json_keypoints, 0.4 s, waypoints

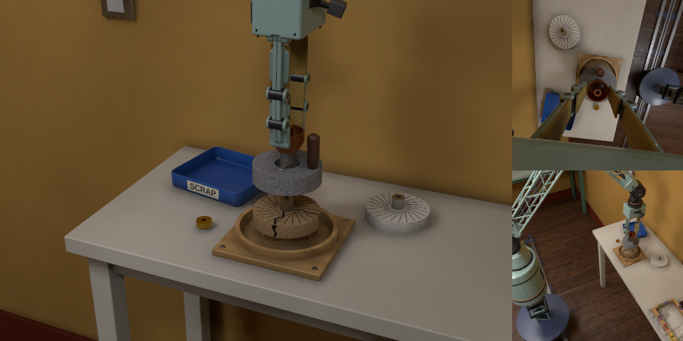R 800 -124 223, -1 0 -100, -100 0 1, 55. Camera -193 -515 661, 82 37 -44, 41 -91 -1
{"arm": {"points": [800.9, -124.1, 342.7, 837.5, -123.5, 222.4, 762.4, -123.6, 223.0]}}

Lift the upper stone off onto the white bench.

{"arm": {"points": [800.0, -123.5, 421.1, 828.8, -123.1, 301.1, 770.7, -123.2, 301.2]}}
